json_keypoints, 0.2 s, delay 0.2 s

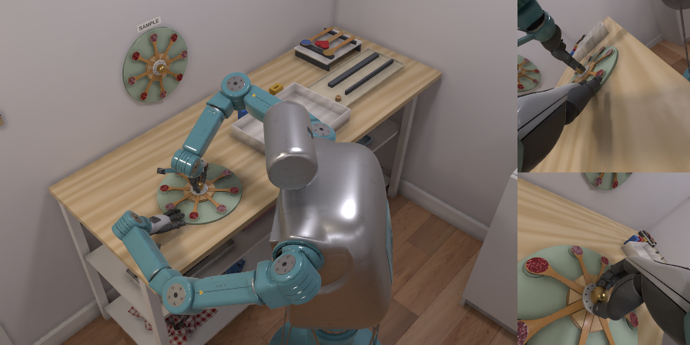R 485 -259 840, 0 -1 -100, -7 -100 1, 29, tips 9 24 124, 24 68 125, 6 69 126. L 544 -49 786, -1 -8 -100, 27 96 -8, 30, tips 56 -104 74, 27 -143 96, 4 -154 100. Base. Camera 35 989 2120, 14 -72 -68, -98 -17 -2
{"right": {"points": [484.5, -258.4, 959.9, 486.7, -234.7, 839.7, 483.3, -283.8, 840.0], "thumb": [8.6, 24.0, 124.0], "index": [24.2, 67.7, 125.1], "middle": [6.3, 68.8, 125.8]}, "left": {"points": [545.3, -40.3, 905.8, 550.8, -25.5, 784.3, 537.5, -73.1, 788.0], "thumb": [55.7, -104.0, 74.3], "index": [26.6, -143.5, 96.4], "middle": [4.1, -153.7, 99.6]}, "base": [0.0, 0.0, 0.000]}

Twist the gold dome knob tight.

{"right": {"points": [485.2, -258.4, 959.5, 487.9, -227.6, 839.3, 483.3, -290.7, 839.7], "thumb": [13.9, 17.3, 124.1], "index": [24.2, 74.6, 125.1], "middle": [6.3, 75.5, 125.8]}, "left": {"points": [545.5, -42.2, 900.2, 549.3, -29.6, 779.6, 540.0, -63.2, 780.9], "thumb": [55.5, -103.4, 74.5], "index": [26.6, -142.6, 97.2], "middle": [5.0, -143.2, 111.0]}}
